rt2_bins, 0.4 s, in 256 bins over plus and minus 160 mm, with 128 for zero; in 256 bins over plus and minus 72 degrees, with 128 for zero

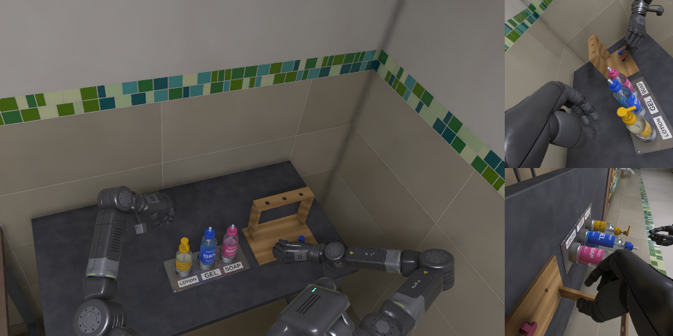R 479 -243 99, 83 3 -56, -2 100 2, 11, tips 15 29 125, 15 65 125, 7 44 74, -10 40 66, -21 39 60. L 585 146 287, 6 -15 -99, -20 97 -16, 3, tips 15 -38 124, 24 -56 125, 6 -56 126, -10 -40 66, -21 -39 59. Base. Camera -199 357 1382, 60 -37 -71, -40 -91 13

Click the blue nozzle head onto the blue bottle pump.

0 123 64 105 127 129 127 227 128 128 128 128 128 128 128 128 128 128 128 128 128 128 128 128 128 128 128 128 128 246 128 128 128 128 128 128 128 128 128 128 128 128 128 128 128 128 128 128
